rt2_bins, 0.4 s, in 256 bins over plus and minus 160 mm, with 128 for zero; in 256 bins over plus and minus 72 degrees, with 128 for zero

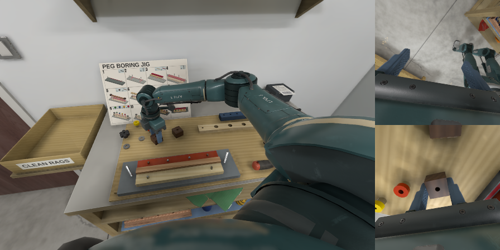R 534 -195 35, 0 -1 -100, -99 -11 0, 39. L 271 514 289, 0 0 -100, 0 -100 0, 110. Base. Head -36 42. Camera 97 -49 502, 60 -44 -67, -59 -81 0

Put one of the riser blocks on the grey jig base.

0 119 140 150 128 128 119 255 128 128 128 128 128 128 0 128 128 128 128 128
